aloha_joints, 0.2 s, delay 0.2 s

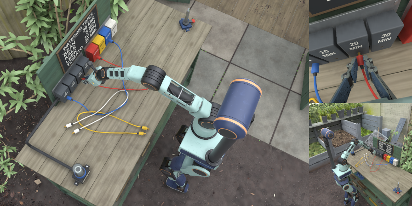R joints -12 52 -14 86 55 9 -46, 767 21 91, 62 0 -79, 0 -100 0, 18. Torso joints 388. Base. Camera 65 707 1777, 15 -40 -90, -89 -46 6
[-0.205, 0.905, -0.250, 1.499, 0.967, 0.150, -0.806, 0.13, 0.388, 0.000, 0.000, 0.000]

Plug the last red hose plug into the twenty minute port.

[-0.212, 0.955, -0.276, 1.415, 0.964, 0.163, -0.778, 0.00, 0.388, 0.000, 0.000, 0.000]
